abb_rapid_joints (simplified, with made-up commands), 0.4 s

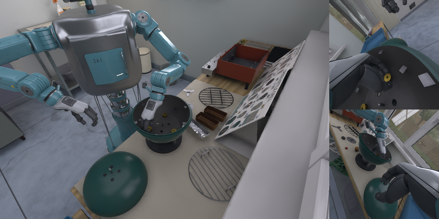R joints 105 54 -108 113 88 -35 3, 479 -139 1003, 5 8 -99, 54 84 10, 33, tips 15 23 124, 23 71 125, 7 71 125. L joints 50 31 -48 99 52 -67 4, 522 100 911, 0 -5 -100, -71 70 -3, 28, tips 15 -27 124, 24 -70 125, 6 -70 125. Torso joints 325. Base. Camera 1033 8 1492, -69 23 -68, 36 93 -5
T_ROB_R: MoveAbsJ [105.2,54.0,-108.3,113.5,88.5,-34.9,2.6], v10, fine, tool0;
T_ROB_R: g_MoveTo 33.1;
T_ROB_R: Set_thumb [14.6,22.9,124.1];
T_ROB_R: Set_index [23.3,70.9,125.3];
T_ROB_R: Set_middle [6.9,71.0,124.9];
T_ROB_L: MoveAbsJ [49.6,31.4,-47.9,99.4,52.4,-66.9,3.9], v10, fine, tool0;
T_ROB_L: g_MoveTo 28.0;
T_ROB_L: Set_thumb [15.2,-27.0,124.2];
T_ROB_L: Set_index [24.1,-69.6,125.3];
T_ROB_L: Set_middle [6.1,-70.4,125.0];
Set_torso [324.8];
Set_base [0.0,0.0,0.0];

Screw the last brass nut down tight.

T_ROB_R: MoveAbsJ [105.2,53.9,-108.3,113.5,88.4,-35.0,2.6], v10, fine, tool0;
T_ROB_R: g_MoveTo 32.8;
T_ROB_R: Set_thumb [14.7,22.8,124.1];
T_ROB_R: Set_index [23.3,71.2,125.3];
T_ROB_R: Set_middle [6.9,71.1,124.8];
T_ROB_L: MoveAbsJ [44.4,18.9,-47.8,104.3,13.1,-92.1,57.0], v150, fine, tool0;
T_ROB_L: g_MoveTo 19.7;
T_ROB_L: Set_thumb [15.2,-30.5,124.1];
T_ROB_L: Set_index [24.1,-64.6,125.3];
T_ROB_L: Set_middle [6.1,-65.7,125.0];
Set_base [0.0,0.1,0.0];
